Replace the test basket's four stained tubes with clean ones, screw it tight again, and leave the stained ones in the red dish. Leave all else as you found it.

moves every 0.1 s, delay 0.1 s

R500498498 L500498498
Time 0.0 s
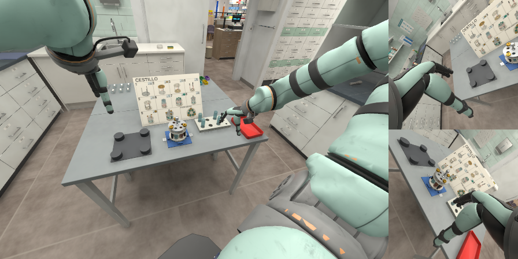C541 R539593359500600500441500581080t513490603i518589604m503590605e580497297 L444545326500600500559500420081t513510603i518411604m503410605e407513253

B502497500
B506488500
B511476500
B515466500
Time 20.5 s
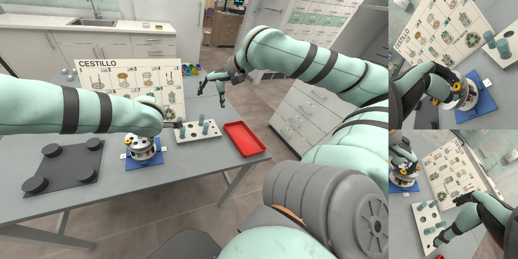C545 R519564350500600500427500569080t513490603i520589604m506590605e603531305 L468596330500600499539500408019t513476604i520445605m506445605e429518262

L499498498500551499500
L499498498500551499500
L500498499500551499500
L500498499501551499500
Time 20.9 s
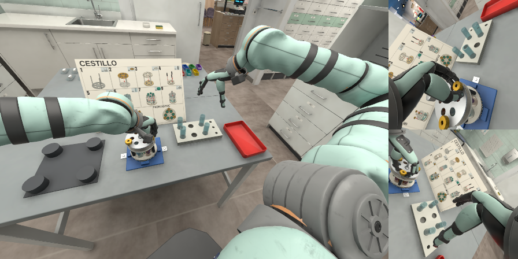C545 R519564350500600500427500569080t513490603i520589604m506590605e603531305 L468596330499600499464498407020t513476604i520443606m506444605e411528258

L500499499501551499500
L499499499500551499500
L499499499500547498500
L501499499500530498500
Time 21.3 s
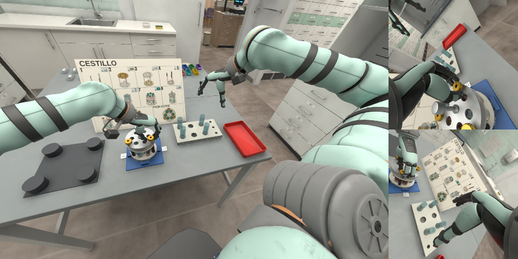C545 R519564350500600500427500569080t513490603i520589604m506590605e603531305 L467596330499600499410499457020t513476604i520444606m506444605e408547259

hold
hold
hold
L499498498t500498500i500503500m500502500
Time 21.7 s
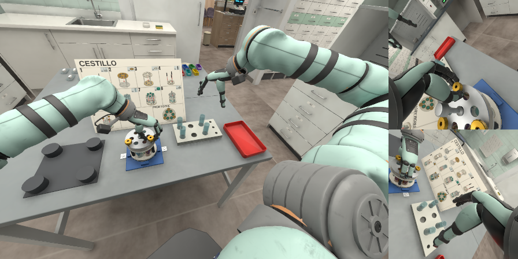C545 R519564350500600500427500569080t513490603i520589604m506590605e603531305 L468596330500600499403500474020t512477604i520444605m506444605e412552262

Lt500496500i500505500m500504500
Lt500499500i500501500m499500500
L499498499501496501500t500496499i499502499m500501499
L499498499500477501500t501492497i499504498m500503498
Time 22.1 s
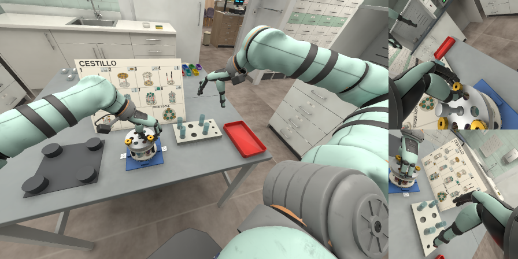C545 R519564350500600500427500569080t513490603i520589604m506590605e603531305 L468596330500600500404500473018t513476604i521445606m505445605e412552261

L499499498500459500500t501490497i499505498m500504498e482473489
L500498498501451500500m500503499
L500498498501450500500i499506498m500504499
L501498498500450499500
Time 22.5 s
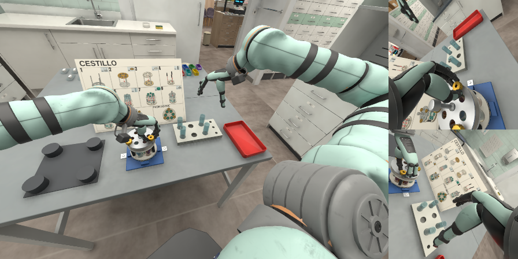C545 R519564350500600500427500569080t513490603i520589604m506590605e603531305 L468596330499600499437499422015t512473604i521445605m505446604e407540258

L501498498500449499500
L500498498500449500500
L500498498501449501500
L500498499501449501500
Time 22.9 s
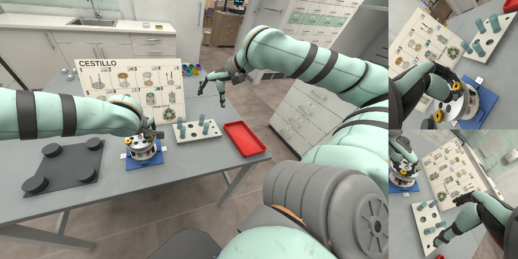C545 R519564350500600500427500569080t513490603i520589604m506590605e603531305 L468596330501600499508499400015t512473604i521446605m506446604e418521259

L500498499500452501500
L500498499500470501500
L500498498500489501500
L499498498
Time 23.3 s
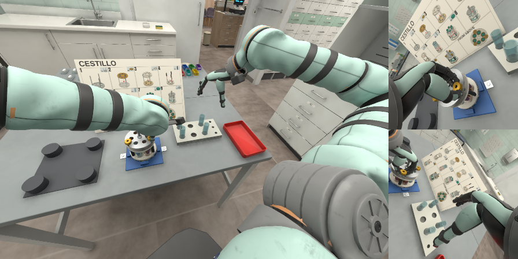C545 R519564350500600500427500569080t513490603i520589604m506590605e602531305 L467596330500600500559500419015t512474604i521447605m506446604e435516263

hold
hold
L500498498500501500500t501495499i499503500m500501500
L500498498500505500500t500499500i500501500m500501500
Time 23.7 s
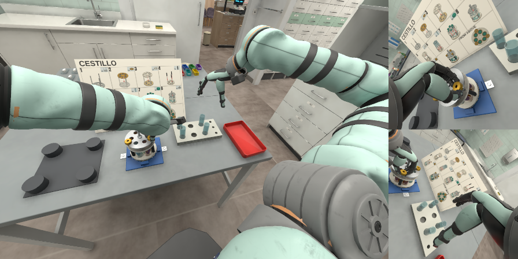C545 R519564350500600500427500569080t513490603i520589604m506590605e603531305 L468596330500600500560500420015t512474604i521446605m506446604e436516263

L499499499500523500500t500501500i500499500m500499500
L499499498500541500500t500501500
L499499498500549499500
L499499498500551499500
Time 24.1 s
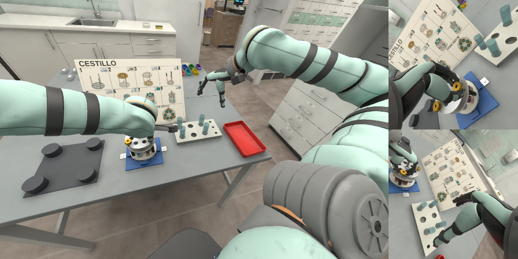C545 R519564350500600500427500569080t513490603i520589604m506590605e603531305 L468596330500600499521500402019t512476604i521445605m506445605e426518261

L499499498500551499500
L500498498500551499500
L500498499500551499500i500501499
L500499499500551499500
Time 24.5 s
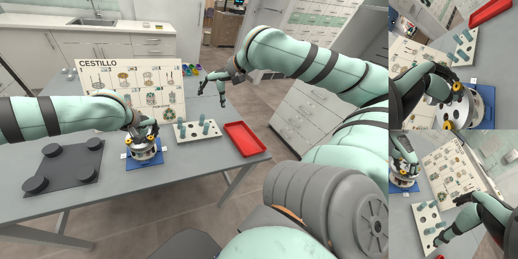C545 R519564350500600500427500569080t513490603i520589604m506590605e603531305 L468595330499600499447498415019t512476604i521444605m506445605e409531257

L500499499500550499500
L499499499501547499500
L500499498501530498500
L501499497500511499500
